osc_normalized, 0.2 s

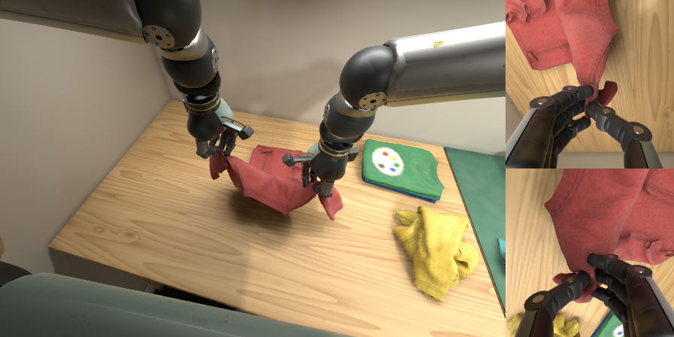R 455 -92 143, 8 -1 -100, 95 31 7, 2, tips 0 -8 142, 23 6 145, 0 12 146, -23 6 145. L 461 156 223, 18 1 -98, -90 41 -16, 0, tips 0 6 143, 23 -5 145, 0 -11 147, -23 -4 145. Base. Head 10 52. Camera 129 14 600, 60 11 -79, 17 -99 0

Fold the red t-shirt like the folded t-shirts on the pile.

[0.008, -0.078, 0.108, -0.009, -0.027, 0.013, 1.00, 0.000, 0.000, 0.000, 0.000, 0.000, 0.000, 0.000, 0.000, 0.000, 0.000, 0.000, 0.000, 0.000, 0.000, 0.000, 0.000, 0.000, 0.000, 1.00, 0.000, 0.000, 0.000, 0.000, 0.000, 0.000, 0.000, 0.000, 0.000, 0.000, 0.000, 0.000, 0.000, 0.000, 0.000, 0.000, 0.000]
